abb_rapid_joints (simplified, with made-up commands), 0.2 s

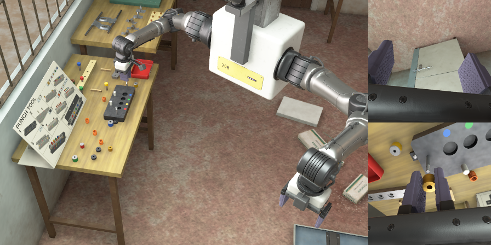R joints -52 45 47 126 -119 95 -110, 181 -543 101, 0 0 -100, 94 33 0, 17. L joints 123 53 -119 63 108 -98 6, 577 511 437, 0 0 -100, 0 100 0, 94. Torso joints 367. Base. Camera 1327 686 1428, -57 -44 -70, -62 78 2
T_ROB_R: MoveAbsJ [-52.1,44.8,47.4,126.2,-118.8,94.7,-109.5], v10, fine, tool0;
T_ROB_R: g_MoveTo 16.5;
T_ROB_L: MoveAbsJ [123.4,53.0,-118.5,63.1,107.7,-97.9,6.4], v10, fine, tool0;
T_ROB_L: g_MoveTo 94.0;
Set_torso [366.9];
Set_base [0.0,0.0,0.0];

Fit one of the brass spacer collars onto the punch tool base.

T_ROB_R: MoveAbsJ [-52.3,44.2,46.9,126.3,-119.3,94.3,-109.8], v30, fine, tool0;
T_ROB_R: g_MoveTo 0.5;
T_ROB_L: MoveAbsJ [123.3,53.1,-118.5,63.2,107.7,-97.8,6.4], v10, fine, tool0;
Set_base [-0.1,0.1,0.0];
